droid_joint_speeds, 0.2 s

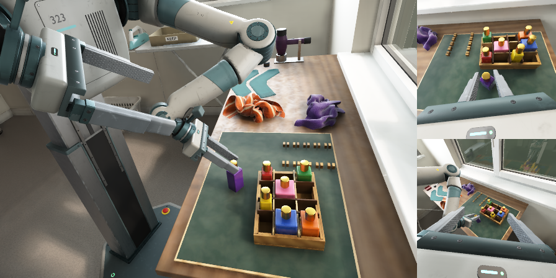R joints 46 57 -22 141 -90 73 29, 475 -162 459, 36 71 -60, 74 -61 -28, 128. L joints 72 8 -124 125 -145 112 154, 462 88 112, 61 31 -73, 45 -89 0, 42. Torso joints 811. Camera 775 -442 636, -49 67 -56, 85 50 -15

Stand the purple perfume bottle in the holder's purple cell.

[0.00, 0.00, 0.00, 0.00, 0.00, 0.00, 0.00, 0.00, 0.00, 0.00, 0.00, 0.00, 0.00, 0.00, 0.00, 0.98, 0.000]
